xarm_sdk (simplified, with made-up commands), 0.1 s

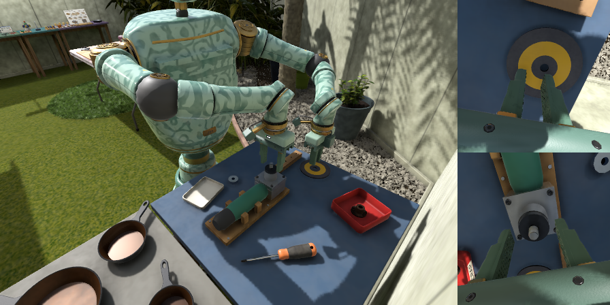R 440 40 128, 0 0 -100, -99 -11 0, 51. L 462 241 53, 0 0 -100, -11 99 0, 20. Base. Camera 832 -388 585, -67 46 -58, 60 80 -5
right.set_servo_cartesian([440.1, 39.6, 127.9, 179.9, -0.2, -83.8])
right.set_gripper_position(394)
left.set_servo_cartesian([462.0, 241.1, 53.3, -179.7, 0.2, -174.0])
left.set_gripper_position(152)
base.move(0.0, 0.0, 0.0)

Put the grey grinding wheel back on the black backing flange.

right.set_servo_cartesian([438.6, 38.4, 144.5, 180.0, -0.2, -83.8])
left.set_servo_cartesian([460.9, 240.4, 33.8, -179.8, 0.3, -174.0])
base.move(-0.1, 0.1, 0.0)
